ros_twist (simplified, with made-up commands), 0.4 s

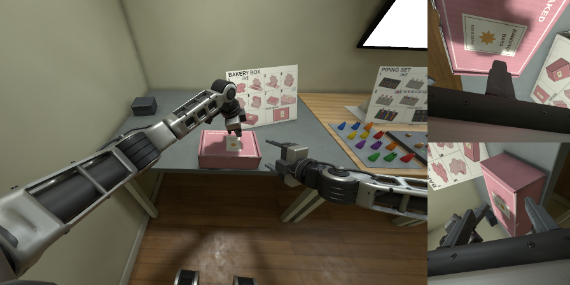R 464 -156 924, 79 40 -46, -46 -11 -88, 80. L 570 -54 916, 18 -34 -93, 98 6 17, 0. Base. Camera 122 7 1297, 71 7 -70, 9 -100 0

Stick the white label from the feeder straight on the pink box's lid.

right_twist: {linear: {x: 0.000, y: 0.000, z: 0.000}, angular: {x: 0.00, y: 0.00, z: 0.00}}
right_gripper: {position: 0.080}
left_twist: {linear: {x: 0.003, y: -0.011, z: -0.075}, angular: {x: 0.01, y: 0.01, z: 0.00}}
left_gripper: {position: 0.001}
cmd_vel: {linear: {x: 0.000, y: 0.000}, angular: {z: 0.000}}
